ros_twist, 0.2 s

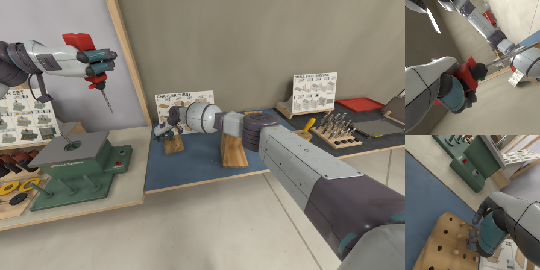R 901 104 825, 26 -1 -96, 4 100 0, 5, tips 24 40 134, 27 77 135, 9 54 93. L 700 153 1351, 70 -71 -2, 70 70 -11, 0, tips 13 -57 141, 27 -38 131, 8 -44 97. Base. Head -11 41. Camera 203 -16 1443, 74 -14 -66, -19 -98 0

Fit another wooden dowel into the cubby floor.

right_twist: {linear: {x: -0.003, y: -0.001, z: -0.005}, angular: {x: 0.00, y: 0.00, z: 0.00}}
right_gripper: {position: 0.005}
right_thumb: {thumb_x: 0.000, thumb_y: 0.000, thumb_z: 0.000}
right_index: {index_x: 0.000, index_y: 0.000, index_z: 0.000}
right_middle: {middle_x: 0.000, middle_y: 0.000, middle_z: 0.000}
left_twist: {linear: {x: 0.000, y: 0.000, z: 0.000}, angular: {x: 0.00, y: 0.00, z: 0.00}}
left_gripper: {position: 0.000}
left_thumb: {thumb_x: 0.000, thumb_y: 0.000, thumb_z: 0.000}
left_index: {index_x: 0.000, index_y: 0.000, index_z: 0.000}
left_middle: {middle_x: 0.000, middle_y: 0.000, middle_z: 0.000}
cmd_vel: {linear: {x: 0.000, y: 0.000}, angular: {z: 0.00}}
head: {pan: 0.00, tilt: 0.00}
